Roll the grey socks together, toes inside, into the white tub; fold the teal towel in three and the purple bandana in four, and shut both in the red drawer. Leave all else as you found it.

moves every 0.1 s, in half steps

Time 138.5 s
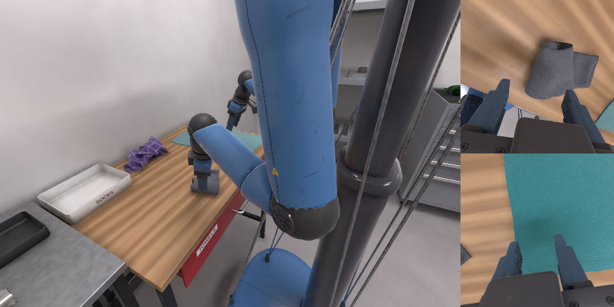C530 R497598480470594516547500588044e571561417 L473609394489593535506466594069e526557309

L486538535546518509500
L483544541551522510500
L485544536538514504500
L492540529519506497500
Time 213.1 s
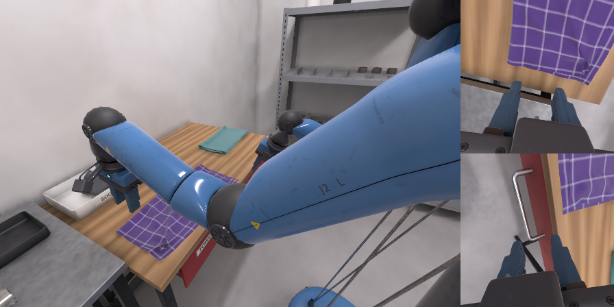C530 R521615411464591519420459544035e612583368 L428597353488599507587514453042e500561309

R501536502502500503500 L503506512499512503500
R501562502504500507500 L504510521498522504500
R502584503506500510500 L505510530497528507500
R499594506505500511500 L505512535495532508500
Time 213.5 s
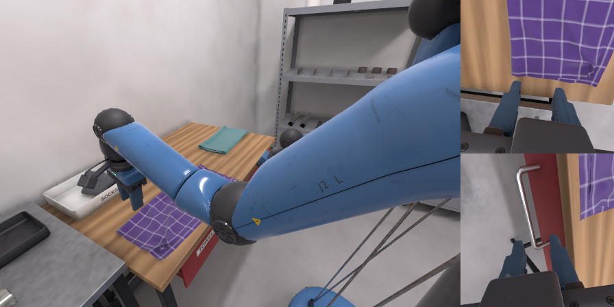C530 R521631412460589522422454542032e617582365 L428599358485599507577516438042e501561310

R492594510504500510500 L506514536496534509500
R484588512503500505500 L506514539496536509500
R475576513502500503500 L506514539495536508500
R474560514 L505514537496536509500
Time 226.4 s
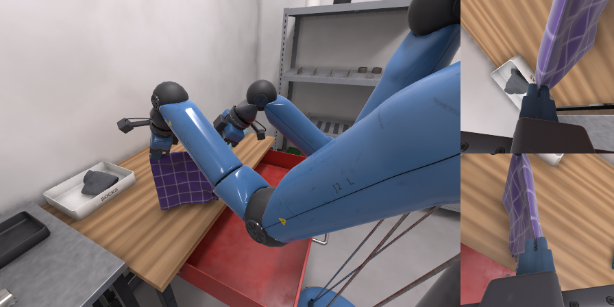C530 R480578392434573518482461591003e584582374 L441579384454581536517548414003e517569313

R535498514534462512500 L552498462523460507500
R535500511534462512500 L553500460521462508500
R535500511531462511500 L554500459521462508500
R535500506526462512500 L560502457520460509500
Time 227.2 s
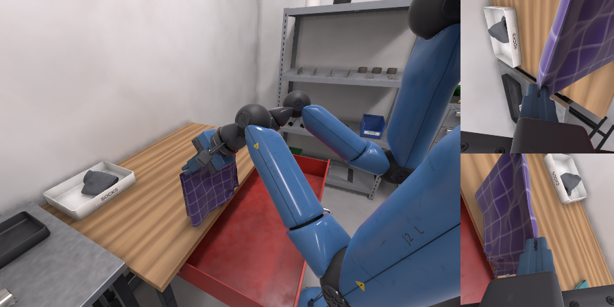C530 R497579394417556496449428548003e611583369 L469580364426564519550572452003e544582292

R538516485506462506500 L579516450505462504500
R530532488502468499500 L563536460499470498500
R522552493497478492500 L542556473495478492500
R511576498492488484500 L522576486492486484500
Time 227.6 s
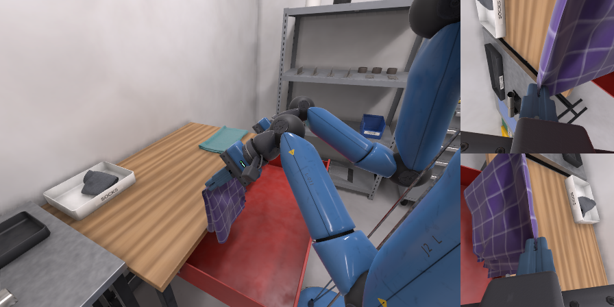C530 R504586391420556478440428534003e614583365 L483587355423564502560573466003e549583285

R503590501488496477500 L508590495488494477500
R500592500487500475500 L502594499487500475500
R500584500491500478500 L500586500488500477500
R503564501494500483500 L500564500491500482500
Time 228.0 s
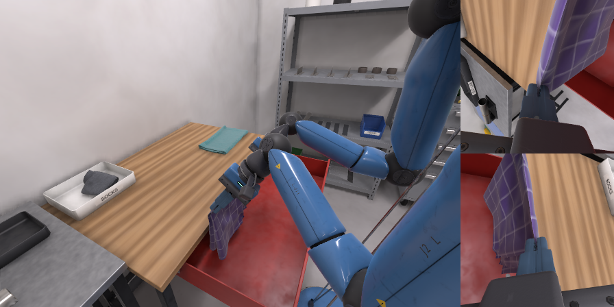C530 R504606391431566470429442539003e611583367 L484606355435576494572558461003e548583286

R503542501495500489500 L502542499494500487500
R503520501 L502520499
R502506499501500497500
hold
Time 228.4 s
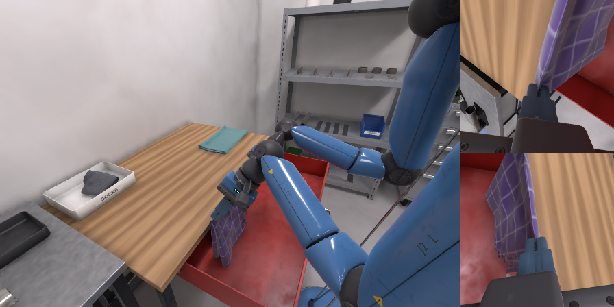C530 R504612391434569469426447540003e610583367 L484612355439579492575553460003e547583287

R500498500
hold
hold
R501498502
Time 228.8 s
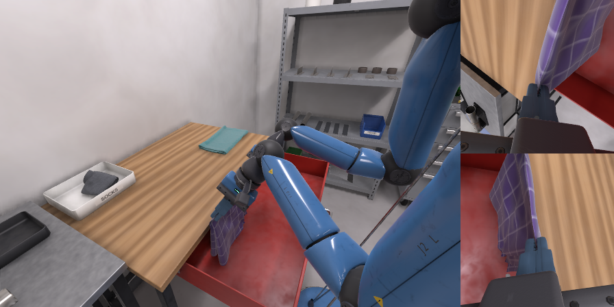C530 R504611391434569469425447540003e610583368 L484612355439579492575553460003e548583287

R499498503
hold
hold
hold
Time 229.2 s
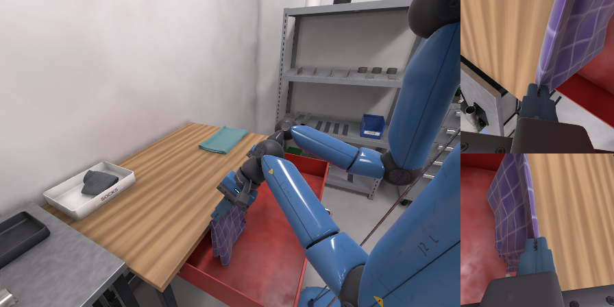C530 R504611391434569469425447540003e610583368 L484612355439579492575553460003e548583287

hold
hold
hold
hold
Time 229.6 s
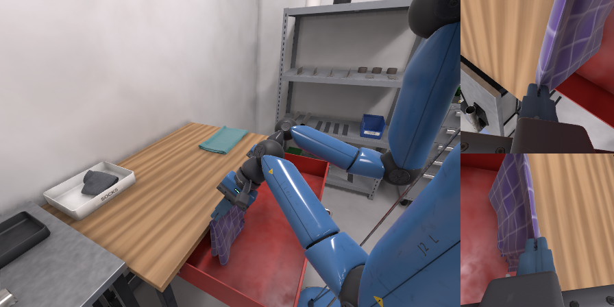C530 R504611391434569469425447540003e610583368 L484612355439579492575553460003e548583287

hold
hold
hold
hold
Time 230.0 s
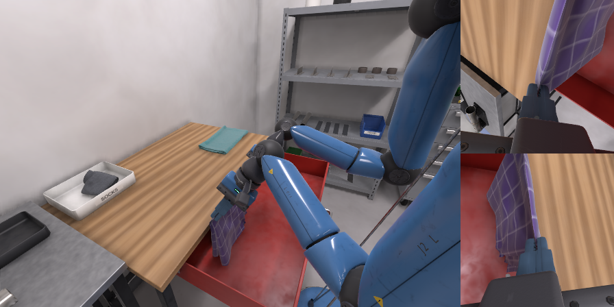C530 R504611391434569469425447540003e610583368 L484612355439579492575553460003e548583287

hold
hold
hold
hold
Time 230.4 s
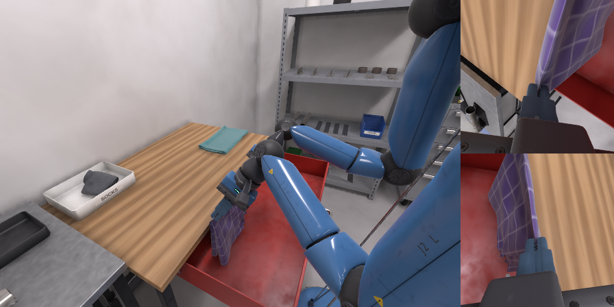C530 R504611391434569469425447540003e610583368 L484612355439579492575553460003e548583287

hold
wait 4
R508506497498500497500 L507506496498500497500
R516514492496500493500 L515514490497500495500
R528524485495500492500 L528526485495500492500
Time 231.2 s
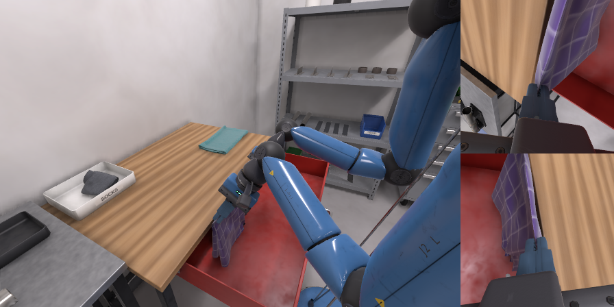C530 R506614390436570467424450541003e610583367 L486614353441581491576550459003e548583286

R539534480494500487500 L539536480493500485500
R547544477492500484500 L546544476492500484500
R549550473492500484500 L549550473492500484500
R551554472492500484500 L551554472492500484500
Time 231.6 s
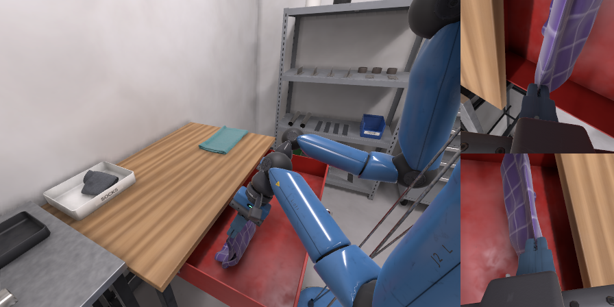C530 R516624384444575463419461544003e616583364 L497624348451586486581539456003e550584282

R554554473492500484500 L551554472491500482500
R554556473491500482500 L553556471491500482500
R551556472491500482500 L553556471491500482500
R551556472490500480500 L551556472490500480500
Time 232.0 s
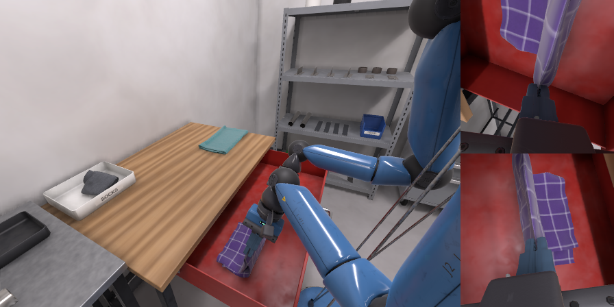C530 R528636378454578458415476546003e621581360 L508637342463591480585525454003e551584277

R552556474489500479500 L551556475489500479500
R549556476489500479500 L551556475489498479500
R547554477491500478500 L546556476489500479500
R543552478489500476500 L542552476488500477500
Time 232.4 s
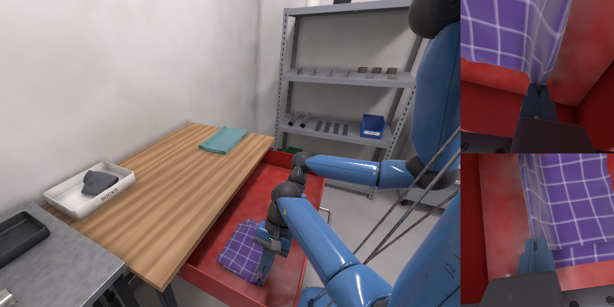C530 R538648372468581451412494548003e623581359 L518649336477593471588507452003e551584276

R538548481488500477500 L537548479488500477500
R533542484489500479500 L533542484489500479500
R529534486491500482500 L527534487490500480500
R520522490494500487500 L520522490493500485500
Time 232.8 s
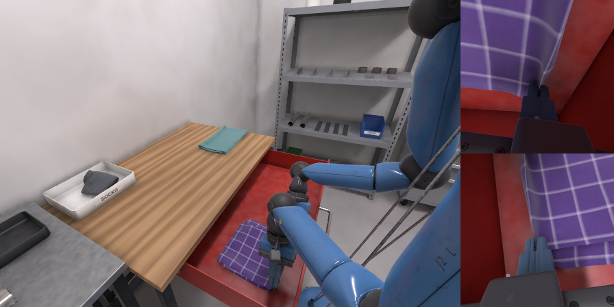C530 R545657369479580444413511548003e620581361 L525658332492593463587489452003e551584279

R513512494496500490513 L512512493496500490513
R510506496497500492500 L508504495497500492500
R507500496496500493521 L507500496497500495521
R507498496496498493500 L508500497496500493500
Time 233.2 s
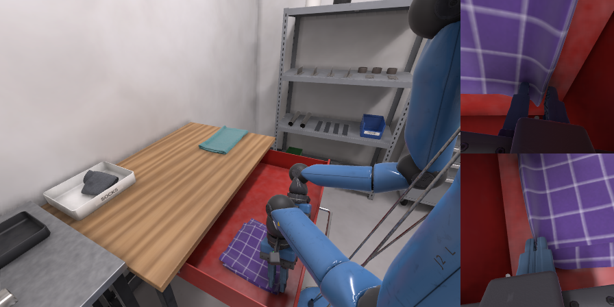C530 R547658368484580442414517547006e619582361 L527659331496592461587483453024e550584280

R510498496497498492500 L510498496497500492500
R515496493497500492500 L515494493497500492500
R518490491496500493500 L517488489496500493500
R510468494499500498500 L508468495499500498500
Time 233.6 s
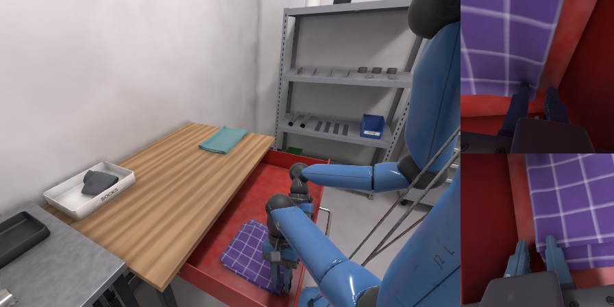C530 R550656366488579440414522546024e619582361 L530657330501591459586478453024e550584280

R497444499503500505500 L498446501503500505500
R492438503504500510500 L493438504505500508500
R492442505505500508505 L490444504505500508505
R489458509510500505500 L486460504508500509500
